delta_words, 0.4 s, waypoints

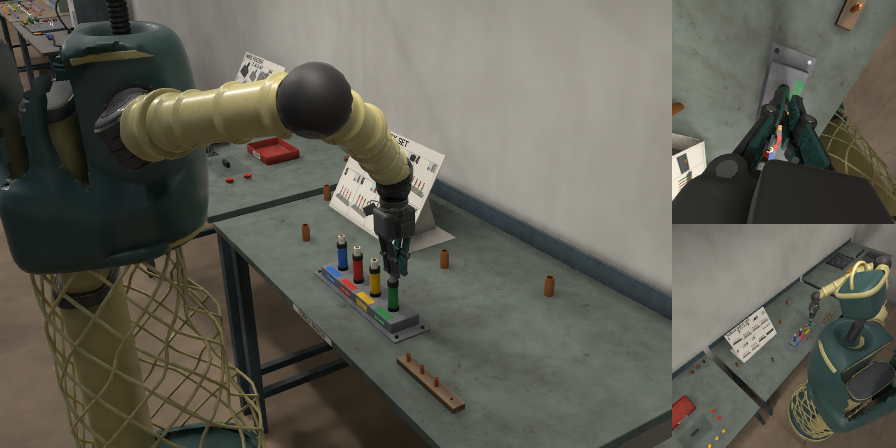R 93 801 1452, 0 100 0, -87 0 -50, 8. Base. Camera 957, -2 43 90, 100 5 0

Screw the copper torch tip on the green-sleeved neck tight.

R left 6 up 1 near 1 cw 30 close 8 B500500499
